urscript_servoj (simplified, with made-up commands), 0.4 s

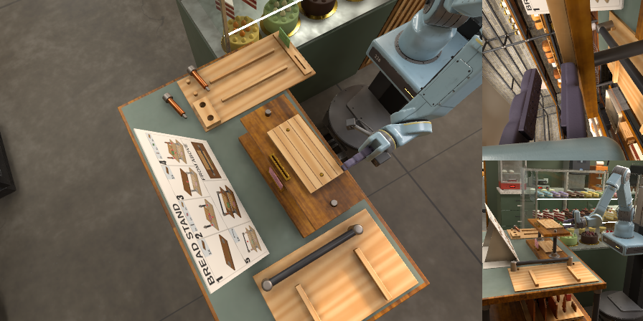R joints -45 39 -15 114 53 -63 -81, 641 267 184, 99 4 -14, -14 0 -99, 20. Torso joints 522. Base. Camera 949 330 853, -11 -30 -95, -87 49 -5
servoj([-0.7832, 0.6848, -0.2657, 1.9837, 0.9255, -1.0910, -1.4143])
rq_move(183)
set_torso([0.522])
set_base([0.000, 0.000, 0.0000])

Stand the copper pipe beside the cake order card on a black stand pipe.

servoj([-0.8100, 0.6151, -0.2760, 2.0148, 0.9434, -1.0615, -1.4653])
